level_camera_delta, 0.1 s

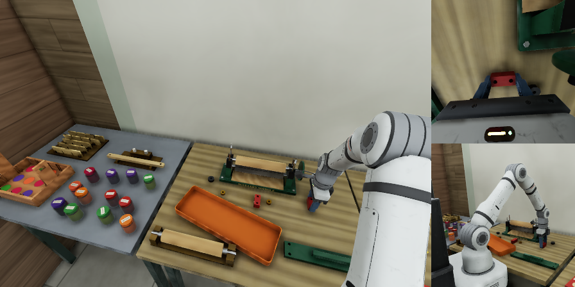R 398 707 478, 0 100 0, 24 0 97, 51. Camera 728, 0 63 77, 100 0 0

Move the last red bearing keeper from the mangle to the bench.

R500501500500500501513
